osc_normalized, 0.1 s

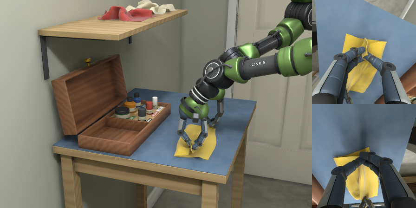R 315 -30 34, 0 0 -100, -100 3 0, 0, tips 0 -5 143, 12 -2 144, -12 3 147. L 334 171 36, 0 -1 -100, 98 21 0, 0, tips 0 6 145, 12 -5 147, -12 -4 147. Base. Camera 92 1270 559, 30 -90 -33, -95 -31 0

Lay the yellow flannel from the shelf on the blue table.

[0.012, -0.004, -0.014, 0.000, 0.000, 0.000, 1.00, 0.000, 0.000, 0.000, 0.000, 0.000, 0.000, 0.000, 0.000, 0.000, 0.004, -0.004, -0.010, 0.000, 0.000, 0.000, 1.00, 0.000, 0.000, 0.000, 0.000, 0.000, 0.000, 0.000, 0.000, 0.000, 0.000, 0.000, 0.000]
